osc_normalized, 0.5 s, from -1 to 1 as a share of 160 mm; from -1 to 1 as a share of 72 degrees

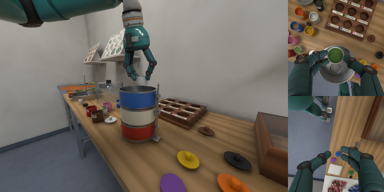R 290 -296 283, 0 0 -100, 97 24 -1, 24, tips 0 -21 145, 12 20 146, -12 20 147. L 417 333 216, 27 9 -96, 27 -96 -1, 35, tips 0 26 145, 12 -28 147, -12 -23 146. Base. Head 46 14. Camera 173 67 231, 68 70 -25, 72 -70 0

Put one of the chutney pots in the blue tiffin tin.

[0.000, 0.000, 0.000, 0.000, 0.000, 0.000, 0.62, 0.000, 0.000, 0.000, 0.000, 0.000, 0.000, 0.000, 0.000, 0.000, -0.014, -0.044, -0.021, 0.000, 0.000, -0.007, 0.68, 0.000, 0.000, 0.000, 0.000, 0.000, 0.000, 0.000, 0.000, 0.000, 0.000, 0.000, 0.000, 0.000, 0.000]
